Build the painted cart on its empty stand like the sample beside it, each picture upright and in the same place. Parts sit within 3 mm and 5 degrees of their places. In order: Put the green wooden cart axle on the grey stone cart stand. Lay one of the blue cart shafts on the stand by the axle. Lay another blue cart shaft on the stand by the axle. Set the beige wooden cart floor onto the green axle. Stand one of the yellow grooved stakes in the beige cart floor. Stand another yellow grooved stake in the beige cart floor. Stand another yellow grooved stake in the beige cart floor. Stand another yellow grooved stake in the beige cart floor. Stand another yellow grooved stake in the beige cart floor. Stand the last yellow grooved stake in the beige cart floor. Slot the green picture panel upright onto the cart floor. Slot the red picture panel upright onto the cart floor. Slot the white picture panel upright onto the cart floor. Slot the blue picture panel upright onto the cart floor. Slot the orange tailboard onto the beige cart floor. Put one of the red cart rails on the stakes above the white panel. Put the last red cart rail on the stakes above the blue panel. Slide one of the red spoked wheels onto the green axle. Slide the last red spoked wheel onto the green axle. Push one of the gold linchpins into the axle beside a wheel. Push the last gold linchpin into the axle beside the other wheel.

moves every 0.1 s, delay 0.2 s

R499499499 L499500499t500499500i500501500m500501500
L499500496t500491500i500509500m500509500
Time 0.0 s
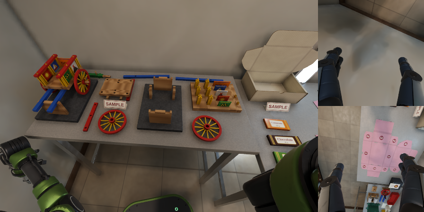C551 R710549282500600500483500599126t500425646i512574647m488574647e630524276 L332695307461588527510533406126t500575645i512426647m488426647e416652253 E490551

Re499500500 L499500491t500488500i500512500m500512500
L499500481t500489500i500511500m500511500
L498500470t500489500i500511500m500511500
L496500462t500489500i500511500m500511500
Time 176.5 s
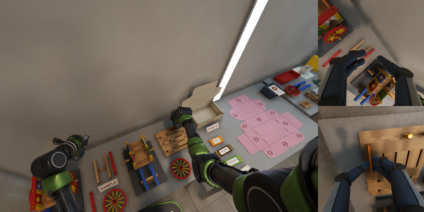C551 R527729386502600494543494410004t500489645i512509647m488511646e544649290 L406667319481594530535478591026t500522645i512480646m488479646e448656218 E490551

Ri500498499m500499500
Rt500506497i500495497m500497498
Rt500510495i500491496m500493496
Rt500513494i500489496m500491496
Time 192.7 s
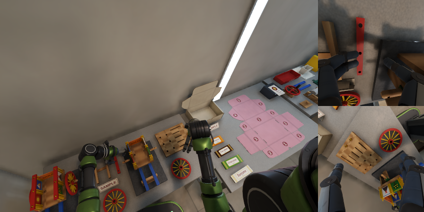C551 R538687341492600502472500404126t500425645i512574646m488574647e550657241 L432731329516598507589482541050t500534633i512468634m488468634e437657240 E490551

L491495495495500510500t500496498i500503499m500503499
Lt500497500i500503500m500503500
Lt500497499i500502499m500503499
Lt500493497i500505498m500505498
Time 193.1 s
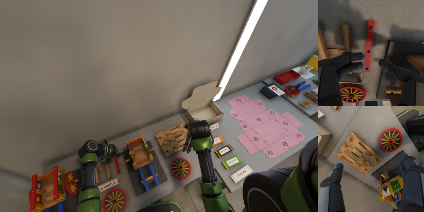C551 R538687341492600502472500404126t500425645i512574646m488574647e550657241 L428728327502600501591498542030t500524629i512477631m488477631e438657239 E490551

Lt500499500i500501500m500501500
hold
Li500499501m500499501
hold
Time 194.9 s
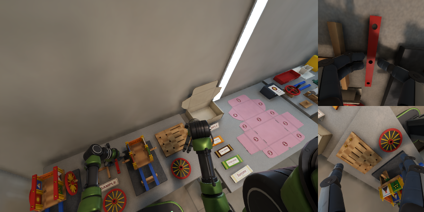C551 R538687341492600502472500404126t500425645i512574646m488574647e550657241 L427742327500600500591500542025t500522629i512479630m488479630e437657242 E490551

Li500505500m500505500
Lt500495500i500505500m500505500
Lt500495500i500505500m500505500
Lt500495500
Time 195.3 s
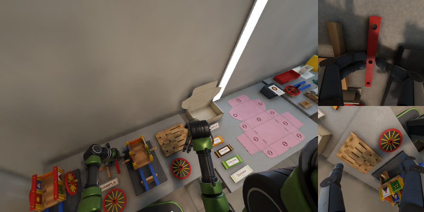C551 R538687341492600502472500404126t500425645i512574646m488574647e550657241 L427742327500600500591500542018t500519629i512483630m488483630e436657243 E490551

Lt500499499i500501499m500501499
Lt500497498i500502498m500502498
Lt500495496i500504497m500504497
hold
hold
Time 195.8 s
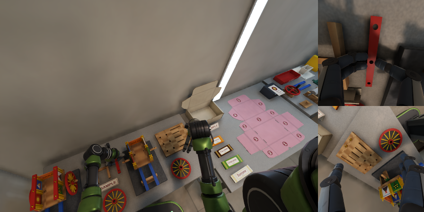C551 R538687341492600502472500404126t500425645i512574646m488574647e550657241 L427742327500600500591500542013t500516629i512486630m488486630e437657243 E490551

hold
L500495499
L501488499
L501475498
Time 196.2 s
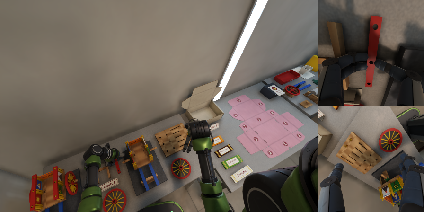C551 R538687341492600502472500404126t500425645i512574646m488574647e550657241 L427743327500600500591500542013t500516628i512486630m488486630e437657243 E490551

L502463496500500499500
L505449493501498497500
L508439491501497496500
L515433490501497496500
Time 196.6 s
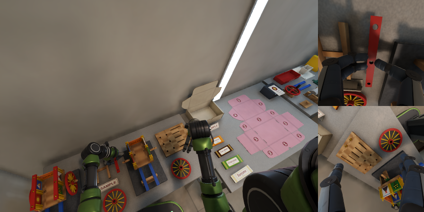C551 R538687341492600502472500404126t500425645i512574646m488574647e550657241 L428733326500600500591500542013t500516628i512486630m488486630e438657240 E490551

L521431493500497496500
L530433500
L539437507500499499500
L549446513500501501500
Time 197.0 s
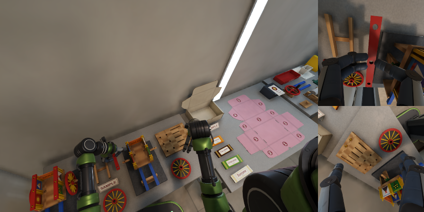C551 R538687341492600502472500404126t500425645i512574646m488574647e550657242 L433710324505600502589495545013t500516628i512486630m488486630e440658233 E490551

L557457516500502502500
L563471517499502502500
L565482517499502502500
L561493515499502502500
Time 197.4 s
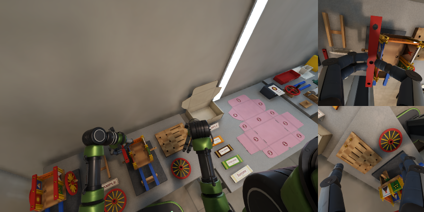C551 R538687341492600502472500404126t500425645i512574646m488574647e550657242 L450692328503600501590497544013t500516628i512486630m488486630e440658235 E490551

L554499513
L543505509500501501500
L532507506
L520510503
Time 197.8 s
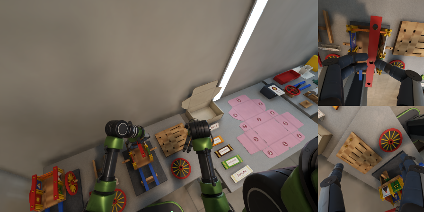C551 R538687341492600502472500404126t500425645i512574646m488574647e550657241 L471689334500600500590500543013t500516628i512486630m488486630e441657243 E490551

L510510501
L503509500
L500507499
L500505499
